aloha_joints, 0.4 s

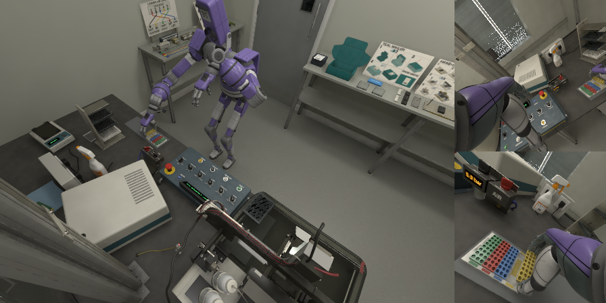R joints 74 24 -50 75 25 -64 39, 652 -138 808, 2 0 -100, 100 1 2, 68, tips 15 6 124, 24 88 126, 6 89 125, -10 42 56. L joints 111 51 -42 116 71 -110 50, 485 217 1179, 0 0 -100, -100 0 0, 96, tips 15 12 123, 21 -106 124, 4 -106 125, -13 -107 122. Torso joints 419. Base. Camera 1138 894 1855, -52 -38 -77, -64 76 5
[1.944, 0.896, -0.741, 2.018, 1.242, -1.927, 0.872, 1.00, 0.015, 0.012, 0.123, 0.021, -0.106, 0.124, 0.004, -0.106, 0.125, -0.013, -0.107, 0.122, 1.292, 0.425, -0.869, 1.315, 0.440, -1.123, 0.676, 0.71, 0.015, 0.006, 0.124, 0.024, 0.088, 0.126, 0.006, 0.089, 0.125, -0.010, 0.042, 0.056, 0.419, 0.000, 0.000, 0.000]

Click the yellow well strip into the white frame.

[1.944, 0.896, -0.740, 2.019, 1.242, -1.926, 0.872, 1.00, 0.015, 0.012, 0.123, 0.021, -0.106, 0.124, 0.004, -0.106, 0.125, -0.013, -0.107, 0.122, 1.281, 0.387, -0.880, 1.280, 0.407, -1.103, 0.693, 0.55, 0.016, 0.024, 0.123, 0.023, 0.079, 0.126, 0.006, 0.081, 0.124, -0.010, 0.042, 0.057, 0.419, 0.000, 0.000, 0.000]
